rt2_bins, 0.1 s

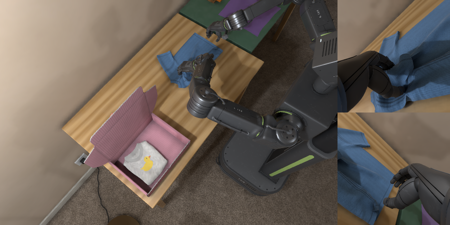R 574 -132 107, 0 0 -100, 100 -1 0, 35, tips 12 15 104, 17 63 105, 3 63 105, -10 63 103, -23 65 92. L 589 70 15, 2 1 -100, -99 -13 -2, 38, tips 12 -13 104, 18 -64 105, 3 -64 105, -10 -64 103, -24 -66 92. Base. Camera 194 657 1116, 27 -29 -92, -78 -62 -4

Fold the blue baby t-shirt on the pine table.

0 128 128 128 128 128 128 144 128 128 128 128 128 128 128 128 128 128 128 128 128 128 128 127 128 128 128 128 128 97 128 129 128 128 127 128 128 127 128 128 127 128 128 126 128 128 128 128
